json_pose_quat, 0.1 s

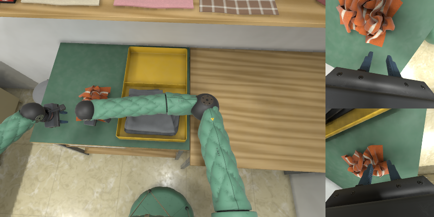R 609 373 109, 21 17 -96, -98 9 -20, 40. L 593 538 108, 24 -11 -97, -95 -21 -21, 39. Base. Camera 303 -6 1046, 37 3 -93, 6 -100 -1
{"right": {"position": [0.609, 0.373, 0.109], "rotation": [0.136, -0.676, 0.725, -0.011], "gripper": 0.040}, "left": {"position": [0.593, 0.538, 0.108], "rotation": [0.032, -0.767, 0.628, -0.128], "gripper": 0.039}, "base": [0.000, 0.000, 0.000]}

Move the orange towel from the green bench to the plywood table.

{"right": {"position": [0.624, 0.371, 0.089], "rotation": [0.093, -0.648, 0.756, 0.018]}, "left": {"position": [0.615, 0.529, 0.089], "rotation": [-0.009, -0.764, 0.639, -0.090]}}
